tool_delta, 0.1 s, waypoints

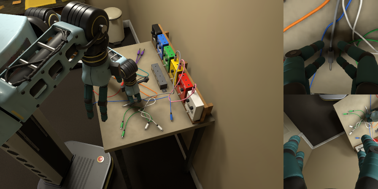R -116 443 354, 0 100 0, 23 0 97, 112, tips 19 -66 131, 19 66 131, -19 66 131, -19 -66 131. L -76 855 652, 5 100 1, 37 -1 -93, 23, tips 18 20 131, 19 -20 131, -19 -19 131, -19 20 131. Base. Camera 888, -3 78 62, 100 4 0

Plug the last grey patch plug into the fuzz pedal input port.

R500500500500500500500 L499500519500500499501t500500500i500500500m500499500r500500500 B500500500
